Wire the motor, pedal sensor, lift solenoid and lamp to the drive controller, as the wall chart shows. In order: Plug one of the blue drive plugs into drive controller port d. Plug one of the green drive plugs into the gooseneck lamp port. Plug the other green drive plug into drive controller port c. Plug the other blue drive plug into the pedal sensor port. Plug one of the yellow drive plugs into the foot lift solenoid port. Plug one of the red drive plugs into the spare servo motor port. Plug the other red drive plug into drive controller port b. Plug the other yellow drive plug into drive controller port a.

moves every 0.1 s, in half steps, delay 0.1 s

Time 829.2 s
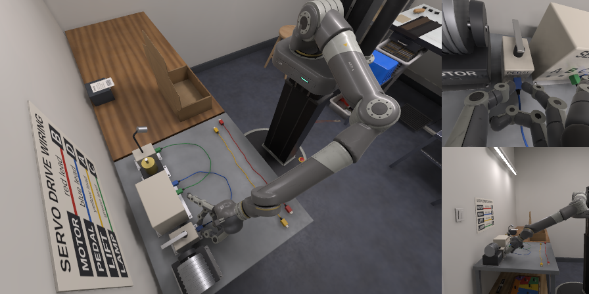C557 R487703290428568484463482591011t500489674i530625657m500523678r470475619e611612349

hold
hold
hold
Rt500485500m500504500
Rt500488498m500505500
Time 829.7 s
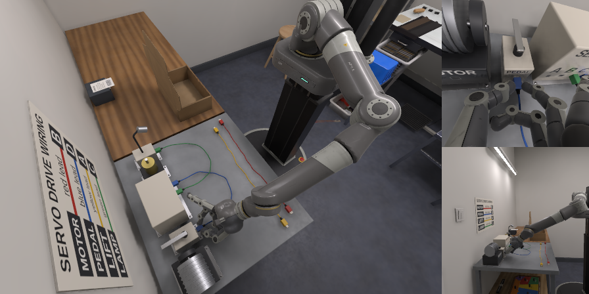C557 R487703290428568484463482591011t500488674i530625657m500523678r470475619e612612349

Rt500490496m500507500
Rt500490499m500504500
Rt500494502m500499500
Rt500497504m500497500
hold
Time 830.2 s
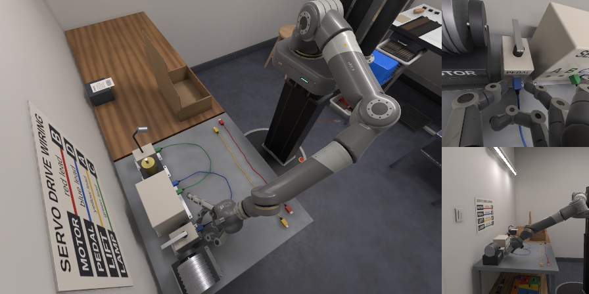C557 R487703290428568484463482591031t500473673i530625657m500527678r470475619e612612349

Rm500498500
hold
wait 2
R504502510500492498500
R508508518498484496500
R508508520496484494500
